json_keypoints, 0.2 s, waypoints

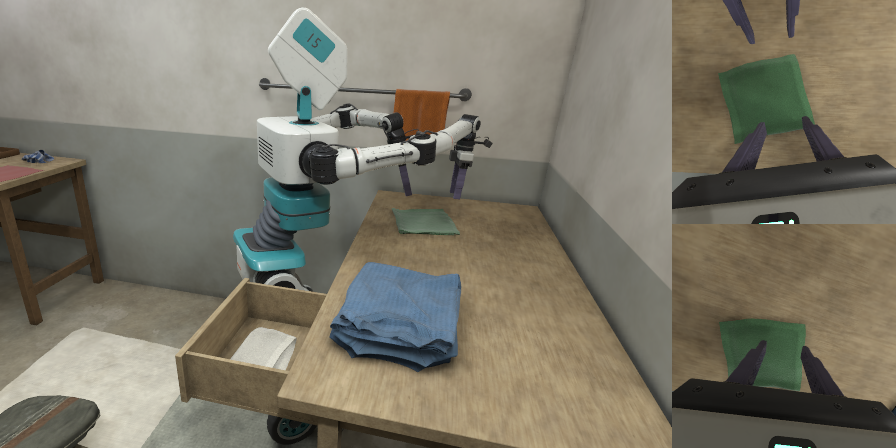R 617 -171 949, -5 2 -100, -48 -88 0, 64. L 458 -85 952, 26 -15 -96, -48 -88 1, 67. Base. Camera -442 -1365 1432, 40 84 -38, 91 -41 3
{"right": {"points": [622.7, -173.3, 1068.5, 637.0, -133.8, 948.4, 596.5, -207.7, 948.8]}, "left": {"points": [427.7, -67.3, 1066.8, 437.5, -123.1, 952.4, 479.4, -46.6, 952.0]}, "base": [0.0, 0.0, 0.000]}

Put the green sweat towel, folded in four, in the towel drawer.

{"right": {"points": [622.0, -174.4, 1068.5, 636.7, -134.7, 948.6, 596.1, -208.6, 948.7]}, "left": {"points": [427.6, -67.7, 1066.9, 437.4, -123.3, 952.4, 479.3, -46.8, 952.1]}, "base": [0.0, 0.0, 0.047]}
